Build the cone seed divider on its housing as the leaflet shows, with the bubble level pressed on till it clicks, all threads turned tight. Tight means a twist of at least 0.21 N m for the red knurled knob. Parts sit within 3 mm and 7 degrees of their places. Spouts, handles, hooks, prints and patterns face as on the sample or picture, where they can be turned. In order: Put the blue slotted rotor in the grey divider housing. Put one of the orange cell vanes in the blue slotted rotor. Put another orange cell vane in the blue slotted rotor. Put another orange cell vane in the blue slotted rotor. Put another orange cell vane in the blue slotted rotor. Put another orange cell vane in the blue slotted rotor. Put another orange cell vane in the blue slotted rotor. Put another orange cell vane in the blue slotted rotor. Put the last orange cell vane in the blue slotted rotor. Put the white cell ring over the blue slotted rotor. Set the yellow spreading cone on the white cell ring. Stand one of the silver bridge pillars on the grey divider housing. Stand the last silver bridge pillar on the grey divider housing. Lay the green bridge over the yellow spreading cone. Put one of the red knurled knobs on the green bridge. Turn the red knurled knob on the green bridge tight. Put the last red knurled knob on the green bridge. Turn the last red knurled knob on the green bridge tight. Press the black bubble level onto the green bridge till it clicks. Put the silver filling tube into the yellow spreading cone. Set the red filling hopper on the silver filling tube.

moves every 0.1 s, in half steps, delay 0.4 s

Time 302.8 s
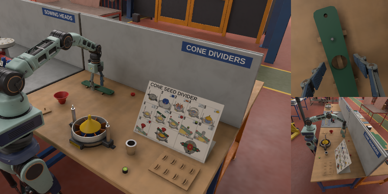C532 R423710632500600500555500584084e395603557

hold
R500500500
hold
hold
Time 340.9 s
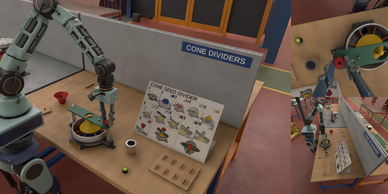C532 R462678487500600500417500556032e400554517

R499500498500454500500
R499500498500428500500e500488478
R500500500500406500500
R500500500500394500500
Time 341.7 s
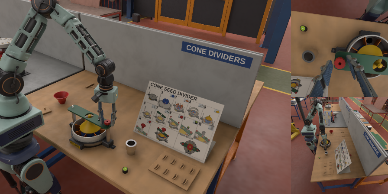C532 R462678487500600500401500510044e400552512

R500500500500392500500
R500500500500394500500
R500500500500392500500
R500498500501390502500
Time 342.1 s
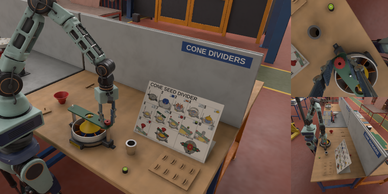C532 R462678487500600500431500427044e400548502

R500498500501390502500
R502500499500392500500
R500500500500390500500
R498500501500390500500
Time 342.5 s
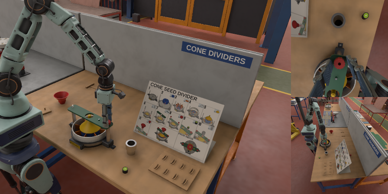C532 R462678487500600500505500400044e400546495

R500500500501392502500
R500500500501392502500
R500500500500392500500
R500500500502390499500
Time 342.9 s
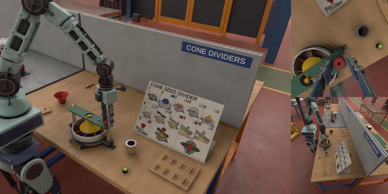C532 R462678487500600500570500428044e401545490

R500500500500390500500
R500500500500392500500
R500500500500394500500e501502484
R500500500500394500500
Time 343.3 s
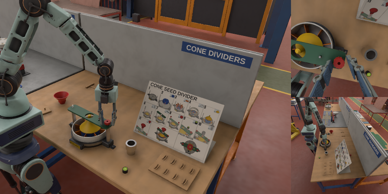C532 R462678487500600500599500511044e401545483

R501500502501400502500
R500500500501418502500
R500500500500440500500
R498500501500468500500
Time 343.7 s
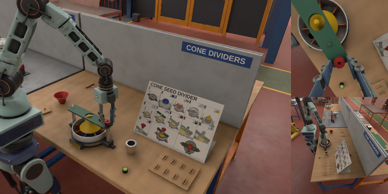C532 R462678487500600500560500580044e401545479

R500500500
hold
hold
R500502500502498499500
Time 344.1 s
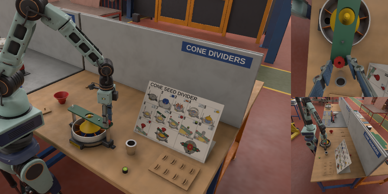C532 R462678487500600500512500599044e402545476

R500502500502494499476
hold
R500500500500498500500
hold
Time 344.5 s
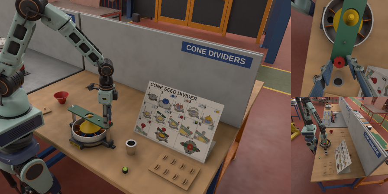C532 R463678487500600500508500600044e402545475

R500500500
hold
R500500500500504500500
R500500500500522500500
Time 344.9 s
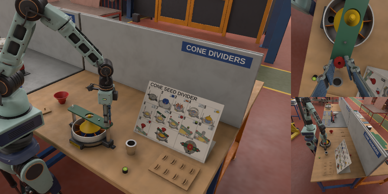C532 R463678487500600500505500600030e402545475

R500500500500544500500
R500500500500572500500
R500500500500596500500
R500500500500606500500
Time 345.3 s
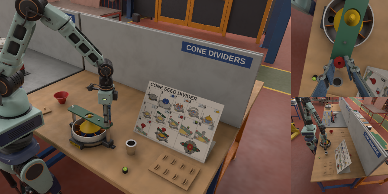C532 R463678487500600501508500600030e402545476

R501500502500608500500
R501500502500608500500
R501500502500610500500
R501500502500612500500
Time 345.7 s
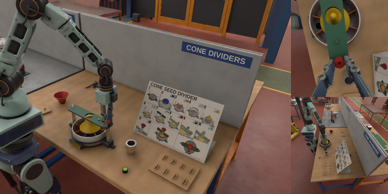C532 R462678487500600501553500585030e402545478

R501500502500610500500
R501500502500610500500
R504500503501608502500
R504500503501608502500
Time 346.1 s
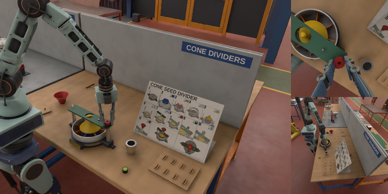C532 R462678487500600500598500519030e401545484

R504500503500610500500
R503500501500610500500
R504498500500612500500
R504498500500608500500
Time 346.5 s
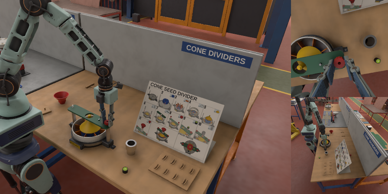C532 R462678487500600500581500442030e401545489

R504498500500608500500
R504498500500610500500
R504498498500608500500
R504498498500608500500
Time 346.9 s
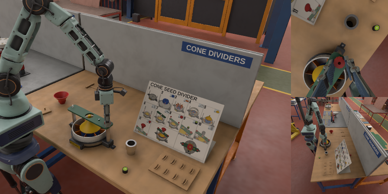C532 R462678487500600500512500401030e400546495

R504498498500610500500
R504498498500610500500
R503498496498610501500
R503498496498606501500
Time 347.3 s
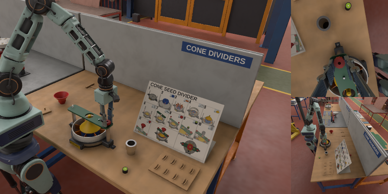C532 R462678487500600501436500423030e400548501

R501498497498604501500
R501498497498584501500
R501498497498560501514
R501498497498532501500
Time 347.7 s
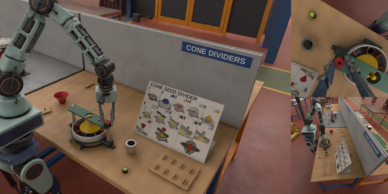C532 R462678487500600501400500494030e400551508

R499498498498510501500
hold
R500502500500496500500
R500502500500478500500
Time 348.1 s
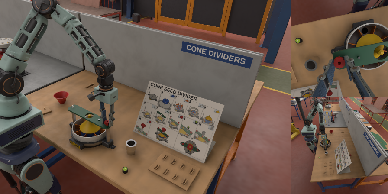C532 R462678487500600501416500554032e400554515

R500500500500454500500
R500500500500426500500
R500500500500408500500
R500500500500396500500
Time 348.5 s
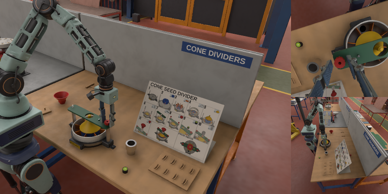C532 R462678487500600500418500557044e400554516

R500500500500392500500
R500500500500390500500
R500498500501392502500
R500498500500392500500
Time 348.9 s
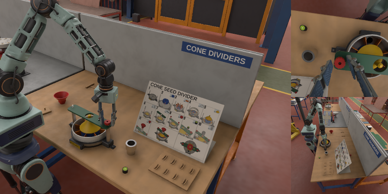C532 R463678487500600500401500511044e400551510

R500500500500394500500
R500500500500392500500
R500500500500390500500
R500500500500392500500
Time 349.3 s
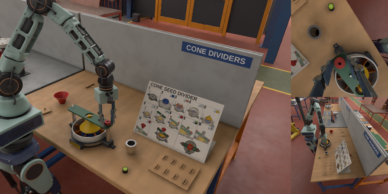C532 R462678487500600500424500435044e400548502

R500500500500394500500
R500500500500390500500
R500500500500392500500
R500500500500392500500
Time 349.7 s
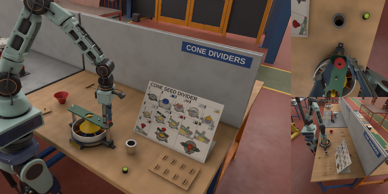C532 R462678487500600500496500400044e400546495

R500500500500390500500
R500500500500392500500
R500500500500392500500e503500483
R500500500500394500500
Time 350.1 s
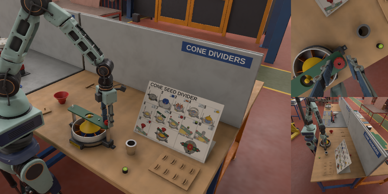C532 R462678487500600500576500435044e401545487

R500500500500390500500
R500500500500390500500
R500500500500394500500
R500500500500392500500
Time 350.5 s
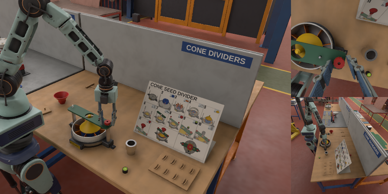C532 R462678487500600500599500510044e401545483

R500500500500400500500
R500500500500418500500
R500500500500442500500
R500500500500468500500
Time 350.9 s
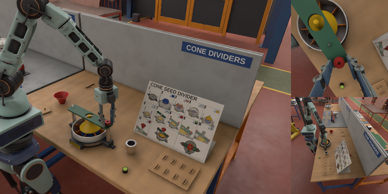C532 R462678487500600500561500579044e402545478

R500500500500490500500
hold
hold
R500502500501490502500
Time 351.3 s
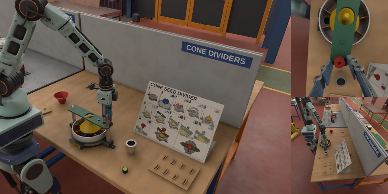C532 R463678487500600500514500599044e402545475

R500502500501480502476
hold
R498500501502496499500
R498500501
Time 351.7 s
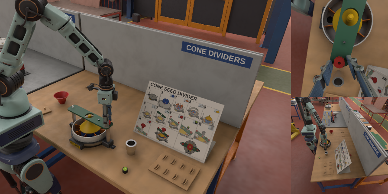C532 R463678487500600500509500600044e402545475

R498500501500500500500
hold
R500500500500504500500
R500500500500522500500
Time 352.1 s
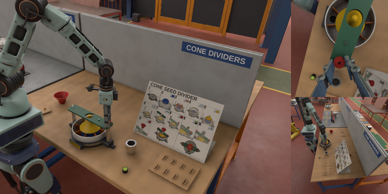C532 R463678487500600501500499600030e402546473

R498500501500546500500
R498500501498572501500
R498500501499596503500
R498500501499608503500
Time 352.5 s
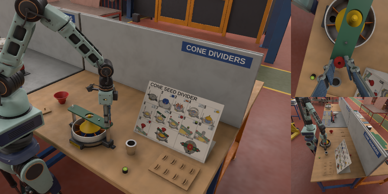C532 R463678487500600501503499600030e402546474

R499500503498608501500
R499500503498610501500
R499500503499612503500
R501500502499612503500
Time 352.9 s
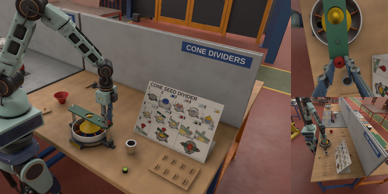C532 R462678487500600501558499582030e402545478

R501500502499612503500
R502500504501612502500
R502500504501612502500
R504500503501610502500
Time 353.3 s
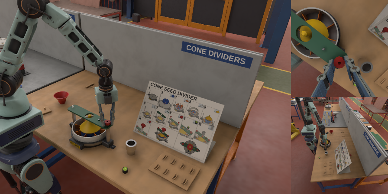C532 R462678487500600501599500514030e401545483

R504500503501610502500
R504498503501610502500
R503498501500612500500
R504498500500612500500
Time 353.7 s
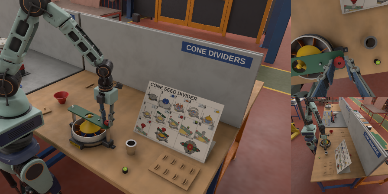C532 R462678487500600501583500444030e401545488

R504498500500612500500
R504498500500610500500
R504498500500610500500
R504498498498612501500
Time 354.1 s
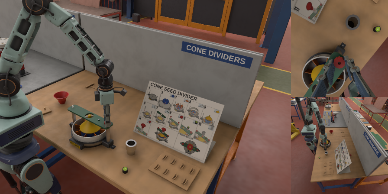C532 R462678487500600501515501401030e401546493

R504498498498608501500
R504498498498610501500
R503498496498604501500
R501498497498584501500
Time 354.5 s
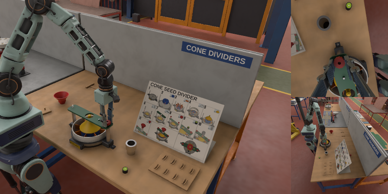C532 R462678487500600501430501429030e400548501

R501498497498562501500
R501498497498534501500
R502498499500514500500
hold
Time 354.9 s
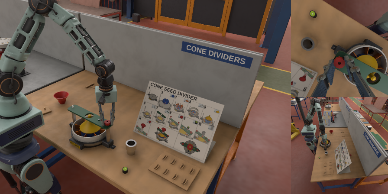C532 R462679487500600501400500491030e400550507

hold
R502498499500502500521
hold
hold
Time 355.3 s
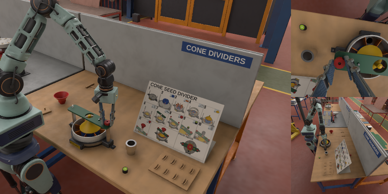C532 R462679487500600501402499519030e400551510

hold
hold
hold
hold
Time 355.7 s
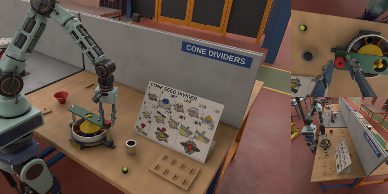C532 R463678487500600501402499520050e400551510

hold
R498488501
R498474501
R500456500
R500444500
R500450500
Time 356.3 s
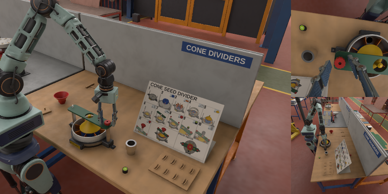C532 R462678487499600501402499520051e400551510

R500470500
R500486500
hold
hold
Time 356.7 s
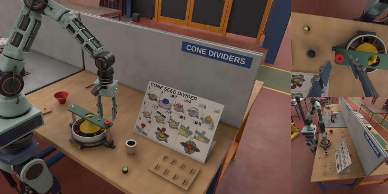C532 R462667487500600501402500520051e394547508

hold
hold
B500498500
B500495500
R502500499 B500490500
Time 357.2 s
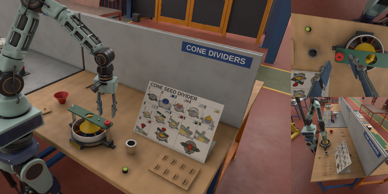C532 R462665487500600501402499520051e393546507

B501487500
B501484500
B501480500
B501476499
B502474499
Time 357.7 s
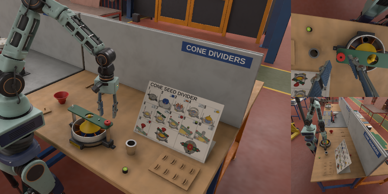C532 R464665486500600501402499520051e395546506

B502471500
B502469500
B502467500
B502466499
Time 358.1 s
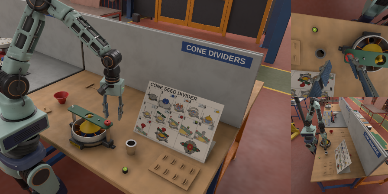C532 R471665481500600501402499520051e402546502

B502463499
B502462500
B502462500
B502462500
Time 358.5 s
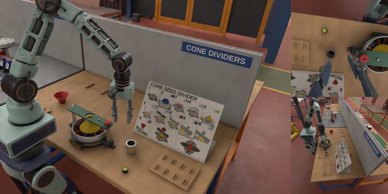C532 R484665473500600501402499520051e417546493

B502462499
B502461499
B502462500
B502463500
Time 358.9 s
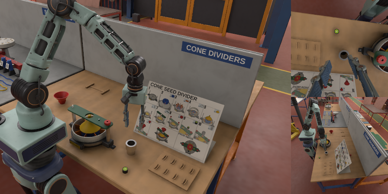C532 R497665466500600501402499520051e427546486

B502465500
B502467499
B502469499
B502472500
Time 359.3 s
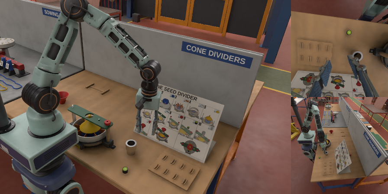C532 R511665457500600501402499521051e442546478

B501474500
B501477500
B501481500
B501484500
